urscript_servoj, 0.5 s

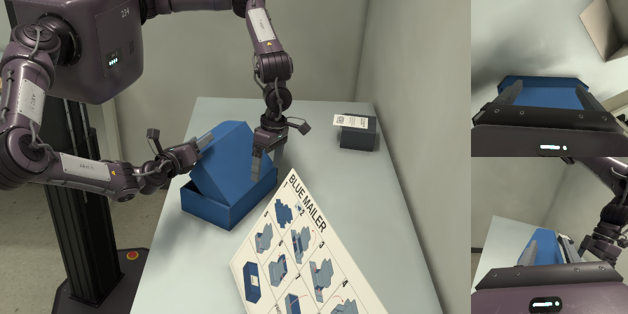R joints 63 58 -121 118 26 25 -160, 350 9 1013, 17 98 0, 85 -15 50, 50. L joints 93 21 -113 81 -61 13 -38, 523 50 933, -4 -18 -98, -17 -97 19, 110. Torso joints 803. Base. Camera 869 -1000 1702, -32 77 -55, 92 38 0
servoj([1.1012, 1.0182, -2.1152, 2.0538, 0.4615, 0.4443, -2.7923]) # right
rq_move(139) # right
servoj([1.6294, 0.3639, -1.9652, 1.4190, -1.0574, 0.2280, -0.6575]) # left
rq_move(1) # left
set_torso([0.803])
set_base([0.000, 0.000, 0.0000])

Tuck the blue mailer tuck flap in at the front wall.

servoj([1.1017, 1.0198, -2.1160, 2.0525, 0.4614, 0.4477, -2.7931]) # right
servoj([1.6303, 0.3401, -1.9668, 1.4128, -1.0658, 0.2124, -0.6424]) # left
set_base([0.000, 0.000, 0.0001])
